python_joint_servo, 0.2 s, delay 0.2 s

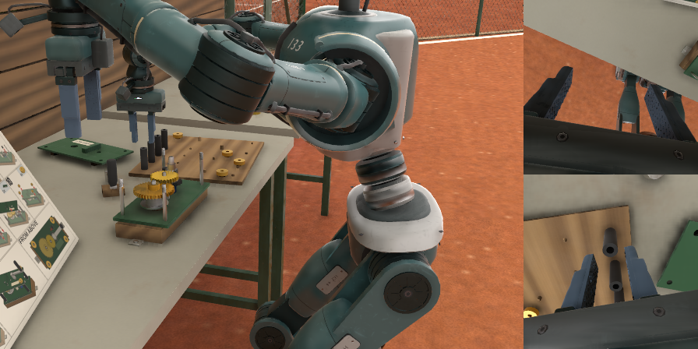R joints 90 54 -97 91 -90 83 -52, 495 -308 93, 0 -1 -100, 100 -2 0, 31. L joints 119 62 -93 101 -72 109 -139, 417 322 317, 0 0 -100, 0 -100 0, 80. Torso joints 347. Base. Camera 118 1154 559, 5 -93 -35, -100 -6 2
right.servo_j([1.572, 0.949, -1.701, 1.596, -1.576, 1.449, -0.907])
right.gripper.move(0.031)
left.servo_j([2.072, 1.082, -1.622, 1.755, -1.254, 1.910, -2.418])
left.gripper.move(0.080)
torso.move(0.347)
base.move(0.000, 0.000, 0.000)

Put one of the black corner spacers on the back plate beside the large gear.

right.servo_j([1.553, 0.945, -1.706, 1.596, -1.590, 1.427, -0.899])
